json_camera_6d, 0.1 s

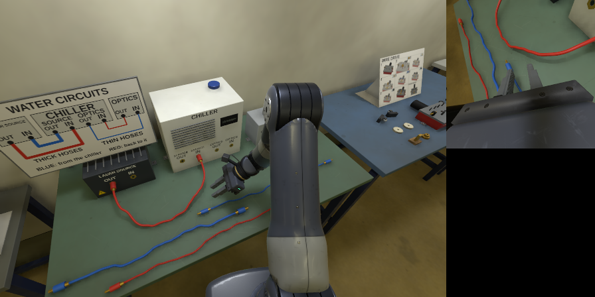R -33 162 810, -72 57 38, -18 -69 70, 30. Base. Camera 772, 0 -69 -72
{"arm": {"position": [-0.033, 0.162, 0.810], "rotation": [-0.665, -0.436, -0.606, -0.181, -0.694, 0.697], "gripper": 0.030}, "base": [0.000, 0.000, 0.000]}

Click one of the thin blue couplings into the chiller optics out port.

{"arm": {"position": [-0.029, 0.182, 0.806], "rotation": [-0.646, -0.347, -0.680, -0.332, -0.674, 0.659], "gripper": 0.030}, "base": [0.000, 0.000, 0.000]}
